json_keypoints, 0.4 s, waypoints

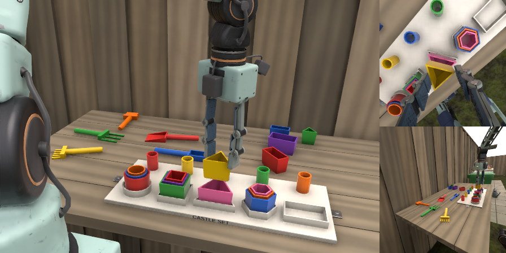R 397 -182 895, 0 1 -100, -50 -87 -1, 50. Base. Camera -196 -271 1202, 89 23 -39, 26 -97 1
{"arm": {"points": [397.3, -183.8, 1014.7, 414.4, -152.1, 895.0, 379.5, -212.6, 894.4]}, "base": [0.0, 0.0, 0.000]}

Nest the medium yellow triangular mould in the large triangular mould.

{"arm": {"points": [396.2, -182.3, 1006.4, 412.4, -153.3, 886.6, 379.7, -209.7, 886.2]}}
